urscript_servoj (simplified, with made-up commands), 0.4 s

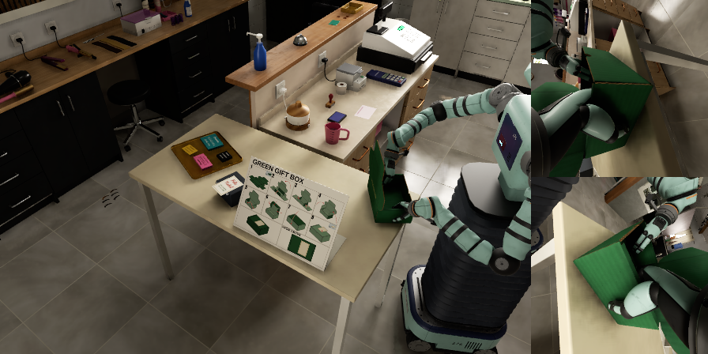R joints 41 42 -52 95 89 -58 -43, 462 -100 892, 33 2 -94, -10 100 -2, 4, tips 13 31 104, 17 47 105, 4 48 105. L joints 14 30 -33 112 51 -66 -30, 426 108 884, 52 10 -85, -17 99 2, 4, tips 11 -32 103, 18 -49 104, 4 -50 105. Torso joints 342. Base. Camera 728 1325 2113, 14 -74 -65, -99 -16 -2
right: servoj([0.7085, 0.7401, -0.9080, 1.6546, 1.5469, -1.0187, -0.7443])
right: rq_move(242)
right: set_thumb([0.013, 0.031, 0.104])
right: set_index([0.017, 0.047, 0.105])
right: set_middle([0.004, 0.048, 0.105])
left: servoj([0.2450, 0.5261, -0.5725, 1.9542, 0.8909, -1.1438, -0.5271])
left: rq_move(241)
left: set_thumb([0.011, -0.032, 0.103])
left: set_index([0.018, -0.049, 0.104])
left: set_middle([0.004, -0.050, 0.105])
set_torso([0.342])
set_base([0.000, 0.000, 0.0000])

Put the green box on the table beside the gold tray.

right: servoj([0.7319, 0.7835, -0.9006, 1.7367, 1.5432, -1.0485, -0.6433])
right: rq_move(255)
right: set_thumb([0.015, 0.051, 0.095])
right: set_index([0.017, 0.035, 0.100])
right: set_middle([0.004, 0.042, 0.102])
left: servoj([0.2675, 0.5528, -0.5584, 2.0327, 0.9273, -1.2222, -0.4684])
left: rq_move(255)
left: set_thumb([0.014, -0.042, 0.100])
left: set_index([0.017, -0.043, 0.102])
left: set_middle([0.004, -0.047, 0.104])
